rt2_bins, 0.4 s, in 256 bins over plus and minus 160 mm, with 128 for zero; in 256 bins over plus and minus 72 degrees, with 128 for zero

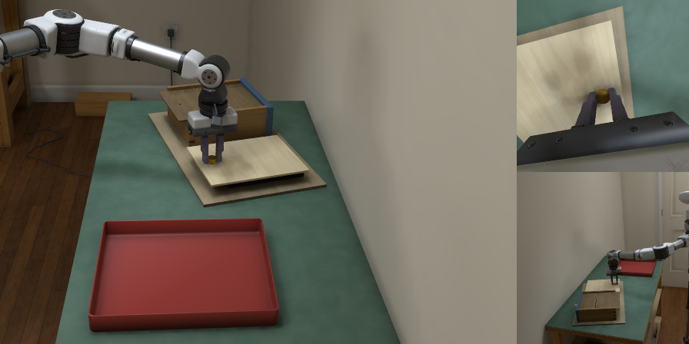R 805 -152 61, 0 1 -100, -93 36 1, 23. Base. Camera -182 -1336 865, 61 63 -48, 73 -68 4

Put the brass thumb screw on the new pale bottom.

0 128 128 128 128 128 128 173 128 128 128
